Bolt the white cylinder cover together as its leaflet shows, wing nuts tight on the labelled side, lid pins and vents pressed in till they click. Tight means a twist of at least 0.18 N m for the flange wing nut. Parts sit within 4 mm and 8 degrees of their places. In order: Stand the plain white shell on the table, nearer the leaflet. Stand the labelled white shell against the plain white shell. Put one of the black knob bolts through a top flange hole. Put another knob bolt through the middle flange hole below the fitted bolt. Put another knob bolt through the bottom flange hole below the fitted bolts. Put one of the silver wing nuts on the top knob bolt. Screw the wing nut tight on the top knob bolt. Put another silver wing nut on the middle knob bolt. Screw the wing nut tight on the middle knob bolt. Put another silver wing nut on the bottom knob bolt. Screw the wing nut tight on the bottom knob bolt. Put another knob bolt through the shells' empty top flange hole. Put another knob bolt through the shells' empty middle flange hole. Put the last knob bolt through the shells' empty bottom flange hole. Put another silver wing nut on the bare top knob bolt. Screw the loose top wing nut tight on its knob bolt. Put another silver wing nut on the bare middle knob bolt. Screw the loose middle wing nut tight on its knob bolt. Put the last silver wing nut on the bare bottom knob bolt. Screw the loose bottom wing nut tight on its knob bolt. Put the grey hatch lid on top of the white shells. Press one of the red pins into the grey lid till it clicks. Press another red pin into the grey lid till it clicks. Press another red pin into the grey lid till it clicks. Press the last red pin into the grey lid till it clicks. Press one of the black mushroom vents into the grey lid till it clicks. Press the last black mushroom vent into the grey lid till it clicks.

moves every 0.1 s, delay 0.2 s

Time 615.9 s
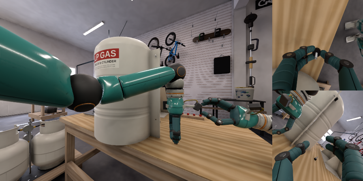C500 R578522350413478543544429554040t500471645i512528647m488528647e633494262 L536546330500600500467500406010t500514644i512486646m488487646e467504305 E501500

L510489508504492488500e489502503
L513485511506489483500
L516481513506486479500
L519479515506484475500
L521479516505482473500
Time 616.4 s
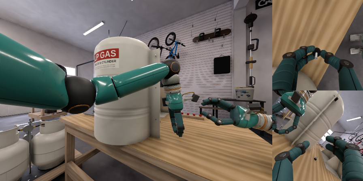C500 R578522350413478543544429554040t500471645i512528647m488528647e633494262 L541540335521597509482513402010t500514644i512486646m488487646e462505306 E501500

L521479515504481473500
L520479515504482473500
L520480515504482473500
L520481514503482473500
L520481513502482473500
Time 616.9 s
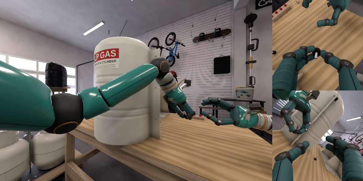C500 R578522350413478543544429554040t500471645i512528647m488528647e633494262 L554528344558575531525520405010t500514644i512486646m488487646e457515303 E501500

L518483512502484476500e509519483
L515486510502486480500
L511491508501490486500
L507495505500494491500
L503497502501497496500
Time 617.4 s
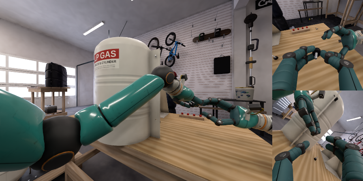C500 R578522350413478543544428554040t500471645i512528647m488528647e633494262 L564519351572545553558504418010t500514644i512486646m488487646e461527294 E501500

hold
hold
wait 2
R497498501499500499500i500499500
R494496503t500505499i500496499m500497499
R491494506500499499500t500502500i500498500m500498500
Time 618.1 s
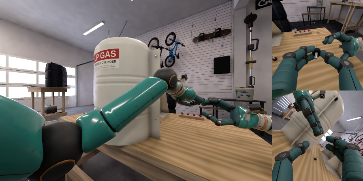C500 R578522350413478543544429554040t500471645i512528647m488528647e633494262 L565518352572540556561502421010t500514644i512486646m488487646e463529291 E501500

R489492507t500506499i500495499m500496499
R487493507t500499500i500501500m500500501
R487496506i500501500
R490498505
R494498504
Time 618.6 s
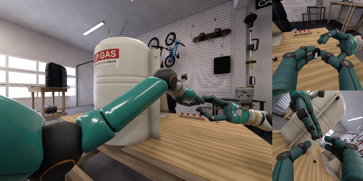C500 R573519353412480543543428555032t500475645i512524646m488525646e632493263 L565518352572540556561502421010t500514644i512486646m488487646e463529291 E501500

R497499502
hold
Lt500473485
hold
Rt500503501i500496501m500495500
Rt500504501m500494500
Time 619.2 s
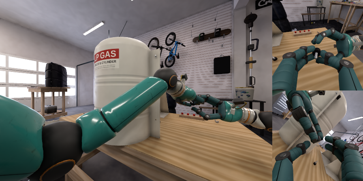C500 R569518354412480543543428555036t500473645i512526646m488526647e632494265 L565518352572540556561502421010t500514644i512486646m488487646e463529291 E501500

R499501500t500504500i500495500m500494499
Rt500505500i500494500m500494500
Rt500505500i500494500m500494500
Rt500505500i500494500m500495500
Rt500505500i500494500m500494500
Rt500505500i500497500m500495500
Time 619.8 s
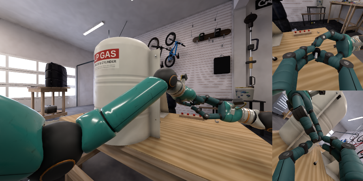C500 R569519354412480543543428555021t500480646i512519647m488518647e632494265 L565518352572540556561502421010t500514644i512486646m488487646e463529291 E501500

Rt500500499i500499499m500495500
Rm500494500
Rm500494500
Rm500494499
Rt500506498i500494498m500496498
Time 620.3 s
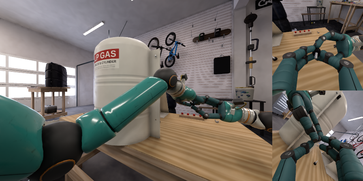C500 R569519354412480543543428555014t500482645i512517647m488510647e632494265 L565518352572540556561502421010t500514644i512486646m488487646e463529291 E501500

Rt500515494i500487495m500491494
Rm500492495
Ri500487495m500494497 Lt500479489i500518492m500517492
Ri500486495 Lt500493497i500506498m500506498
Rt500512495i500485494 Lt500501500i500499500m500499500
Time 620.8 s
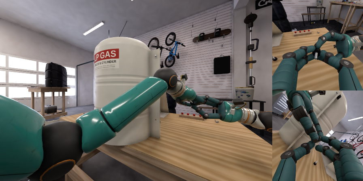C500 R569519354412480543543428555005t500485644i512516647m488499642e632494265 L565518352572540556561502421010t500514644i512486646m488487646e463529291 E501500

Rt500513495m500499500 Lt500502500i500498500m500498500
Ri500484494m500498500 Lt500503500i500497500m500497500
Rt500514494i500483493m500498499 Lt500503500i500496500m500496500
Rt500515494i500482493m500497499 Lt500507500i500492500m500492500
Ri500481493 Li500493500
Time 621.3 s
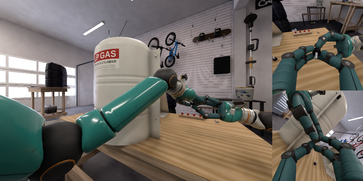C500 R569519354412480543543428555003t500486644i512516647m488497642e632494265 L565518352572540556561502421016t500517645i512483646m488484646e463529291 E501500

Rt500515493i500480492m500497498 Li500496500
Rt500516493i500479491m500496498 Lt500502500
Ri500478491
hold
L499499500
L497498498
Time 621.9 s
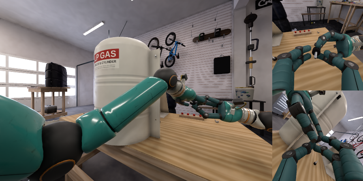C500 R569519354412480543543428555002t500487644i512517647m488495641e632494265 L565518352572540556561502421031t500524645i512476646m488476646e463529291 E501500

L493496494
L488494491
L485492489
L487493490
L492495493
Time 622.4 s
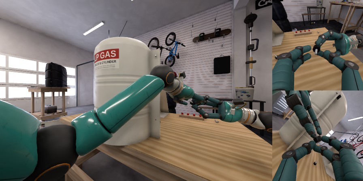C500 R569519354412480543543428555002t500487644i512517647m488495641e632494265 L561516349572540556561502421031t500524645i512476646m488476646e461531291 E501500

L496497497
hold
L500500500
hold
Lt500497500i500503500m500504500
L502499497502499502500i500504500
R500499501500499500500 L504498494505498506500t500497500i500504500m500505500
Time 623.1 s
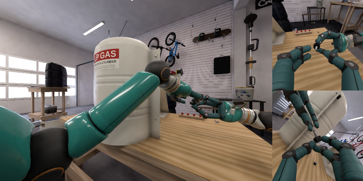C500 R569519354412480543543428555002t500487644i512517647m488495641e632494265 L558514346572540556561502421031t500524645i512476646m488476646e459532290 E501500

R497497505502498499500 L506496491509497511500t500499500i500501500m500501500e509491506
R492495511504497499500 L507495489512496515500t500494499i500505499m500505499e512487508
R484490519506493499500 L506495488515494519500t500499500i500502500m500502500e516484508
R476486525509490497500 L503495488518493522500t500494498i500506498m500506498e517482508
R467481530511488495500 L497497491520493524500t500485494i500513496m500513496e512482508
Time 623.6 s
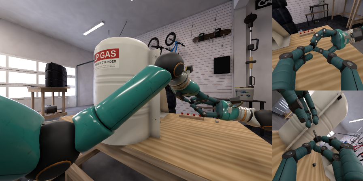C500 R567517357410479540541426554002t500487644i512517647m488495641e630495268 L560512343563543565563521425022t500520645i512480646m488481646e462528292 E501500

R460478531510486493500t500515493i500477490 L490499496520493524500t500499500i500501500m500501500e507484508
R456476528509486491500t500516492i500476489m500495497 L483502501519493524500t500506503i500495502m500495502e500487509
R457476523508487490500t500518492i500475489m500494497 L476505506519493524500e493489510
R464480516505489491500t500519491i500474488m500493496 L469506511519493523500e484491511
R472484510503492492500 L464508514519493523500e478492512
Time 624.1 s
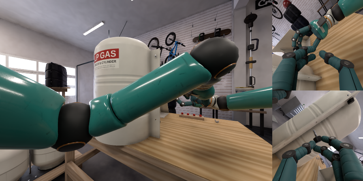C500 R548507371402484513520414546002t500487644i512517647m488495641e610496291 L556511340535536586550571450011t500514643i512486645m488486645e467520297 E501500

R482490505502496495500i500473488 L458510518519493523500e471494512
R490495501501499498500 L456511521518493521500e467495511
R496499500500500499500 L460510520515494518500e468495508
L466509517511496514500e473496505
L475507512507497510500e480497503
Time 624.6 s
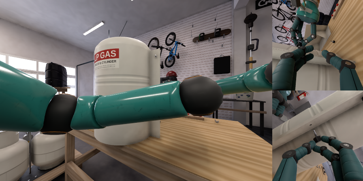C500 R535500375400496499504409542001t500487644i512516647m488494641e596490302 L534515349512512599516598486019t500519645i512482646m488483646e454516303 E501500

L485505508505498506500
L493502504
hold
hold
hold
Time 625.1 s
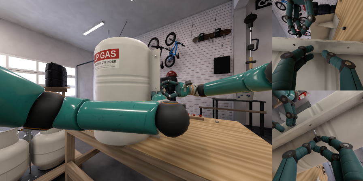C500 R535500375400496500503409542001t500487644i512516647m488494641e596490302 L522518355506500600500600500019t500519645i512482646m488483646e444515305 E501500

R499500498500499500500 L500499502499499500500
R497501497 L499498504
R497501496500499500500 L500498506499499500500
R497500495 L500499506
R498500495 L501500504
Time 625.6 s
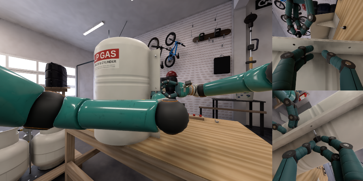C500 R534500374400496498503410542001t500487644i512516647m488494641e597490302 L522517356505501600500600499019t500519645i512482646m488483646e444514305 E501500

R499500497 L501500503
R499500499
hold
hold
R499501499
R499502498499500500500 Li500500501
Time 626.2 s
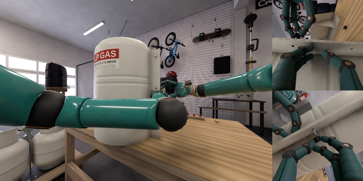C500 R533500373400496498503409542001t500487644i512516647m488494641e599490301 L522517358504501600500600499019t500519645i512482646m488483646e445514305 E501500

R499501497
R498500497
R498500497
R498500497i500473487 Li500499500
hold
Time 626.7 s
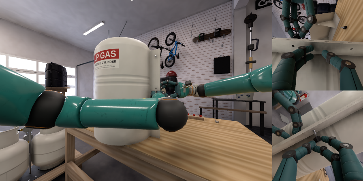C500 R532501372400496498503410543001t500487644i512516647m488494641e600490300 L522517358504501600500600499019t500519645i512483647m488483646e445514305 E501500

hold
hold
R499500499
R498500497
R497500494
R497500493
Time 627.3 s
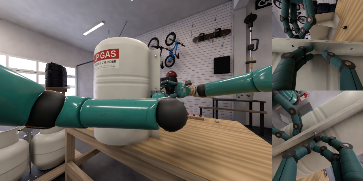C500 R532501371400496498503410543001t500487644i512516647m488494641e602490299 L522517358504501600500600499019t500519645i512482646m488483646e445514305 E501500

R497500494
R498500497 Li500499501
hold
hold
R500500500t500514494i500479491m500496498
